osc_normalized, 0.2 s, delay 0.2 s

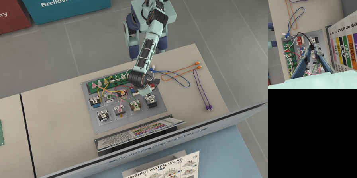R 595 -249 236, -1 30 -95, 100 5 1, 15. Base. Camera 1022 -540 1550, -33 15 -93, 34 94 3

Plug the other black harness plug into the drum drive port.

[-0.025, -0.206, 0.026, 0.213, -0.094, -0.463, 1.00, 0.000, 0.000, 0.000]
